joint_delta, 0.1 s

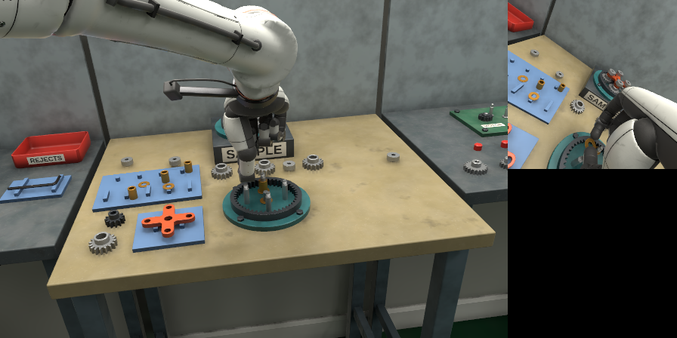R joints 35 13 99 23 48 -72, 623 -270 914, 3 1 -100, 100 4 4, 5, tips 24 48 155, 25 85 157, 9 64 89, -15 61 80, -32 59 73. Torso joints 363. Base. Camera -70 -291 1289, 88 1 -47, -2 -100 -6

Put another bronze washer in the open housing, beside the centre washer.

R543535455501534450495t501507497i501493497m500500500r500500500l501500500
